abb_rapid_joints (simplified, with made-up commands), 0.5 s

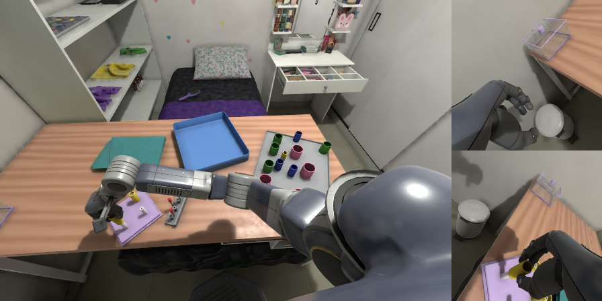R joints -11 49 -52 76 39 -71 0, 444 186 116, -1 -1 -100, 43 91 -1, 14, tips 15 32 124, 24 62 126, 6 59 124, -11 42 56, -22 42 51. L joints 86 26 -44 118 10 -100 19, 342 495 166, 0 0 -100, -61 -80 0, 29, tips 14 -25 124, 24 -69 125, 6 -69 125, -10 -40 66, -21 -39 60. Torso joints 656. Base. Head -26 49. Camera 103 -33 665, 59 -29 -75, -44 -90 0
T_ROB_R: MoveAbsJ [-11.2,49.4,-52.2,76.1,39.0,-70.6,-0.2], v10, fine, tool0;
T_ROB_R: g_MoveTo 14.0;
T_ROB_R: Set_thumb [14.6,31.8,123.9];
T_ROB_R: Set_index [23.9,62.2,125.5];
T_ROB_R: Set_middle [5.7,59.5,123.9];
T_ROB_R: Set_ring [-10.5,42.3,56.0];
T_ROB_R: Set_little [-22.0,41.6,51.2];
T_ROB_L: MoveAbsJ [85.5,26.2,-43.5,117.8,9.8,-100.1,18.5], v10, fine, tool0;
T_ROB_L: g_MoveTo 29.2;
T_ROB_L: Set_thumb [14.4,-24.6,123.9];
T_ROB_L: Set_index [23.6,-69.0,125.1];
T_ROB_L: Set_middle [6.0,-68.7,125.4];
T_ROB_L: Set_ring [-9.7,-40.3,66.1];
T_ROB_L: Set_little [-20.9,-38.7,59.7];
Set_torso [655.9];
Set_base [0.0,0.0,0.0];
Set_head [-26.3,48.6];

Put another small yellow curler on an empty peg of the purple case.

T_ROB_R: MoveAbsJ [-11.5,48.8,-52.4,75.0,38.6,-69.3,-0.6], v20, fine, tool0;
T_ROB_R: g_MoveTo 0.0;
T_ROB_R: Set_thumb [17.6,41.8,121.9];
T_ROB_R: Set_index [22.4,54.0,122.8];
T_ROB_R: Set_middle [5.9,58.3,123.6];
T_ROB_R: Set_ring [-10.7,42.4,55.8];
T_ROB_R: Set_little [-21.4,40.8,51.5];
T_ROB_L: g_MoveTo 29.1;
T_ROB_L: Set_thumb [14.4,-24.8,123.9];
T_ROB_L: Set_middle [6.0,-68.8,125.4];
T_ROB_L: Set_ring [-9.7,-40.3,65.8];
T_ROB_L: Set_little [-20.7,-38.6,59.6];
Set_base [0.0,0.1,0.0];
